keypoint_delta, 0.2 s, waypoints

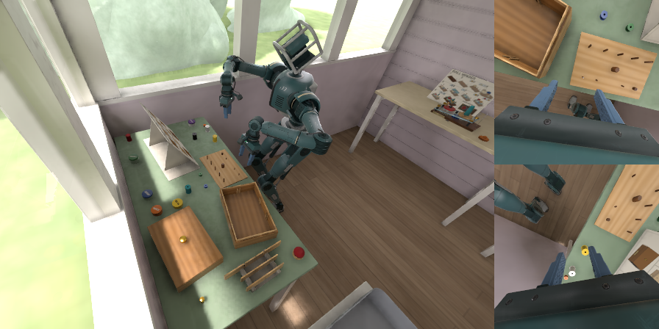R -61 730 1165, 3 100 -3, -32 -2 -95, 44. L 50 791 849, -19 98 -10, -55 -2 84, 70. Base. Camera 949, 5 70 71, 100 -8 0

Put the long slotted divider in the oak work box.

R495507495509500493489500501 L500500501
